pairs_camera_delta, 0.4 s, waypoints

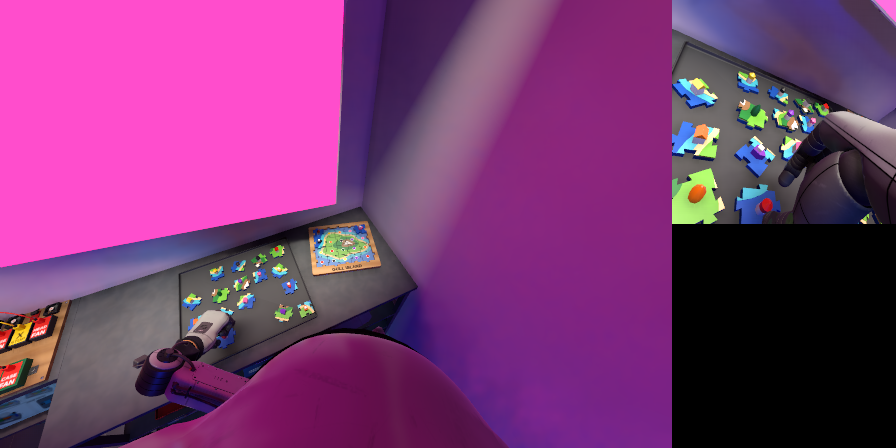R -377 357 751, 0 61 79, 13 -78 61, 18, tips 20 30 148, 20 82 150, 8 52 90, -14 48 80. Base. Head 9 50. Camera 868, 0 -65 -76

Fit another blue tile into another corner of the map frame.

position x=-2 y=+16 z=+18 rotation rx=+0.0 ry=-0.2 rz=+0.0 grip=-6 thumb thumb_x=+0 thumb_y=+3 thumb_z=+1 index index_x=+1 index_y=-6 index_z=+0 middle middle_x=+0 middle_y=-1 middle_z=+0 ring ring_x=+0 ring_y=+0 ring_z=+0 | base forward=+1 left=+0 turn_left=+0.0
